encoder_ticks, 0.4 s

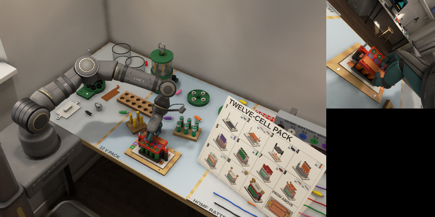R joints 3 75 -69 70 35 93 118, 355 -319 894, 1 1 -100, -100 4 -1, 10, tips 15 24 91, 15 55 92, 5 36 62. Torso joints 566. Base. Camera -459 -913 2029, 60 40 -69, 56 -83 0
2078,2898,1265,2849,2451,3109,3385,10,15,24,91,15,55,92,5,36,62,566,0,0,2048

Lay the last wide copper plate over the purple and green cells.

2083,2901,1267,2832,2452,3118,3392,10,15,24,91,15,55,92,5,36,62,566,0,0,2048
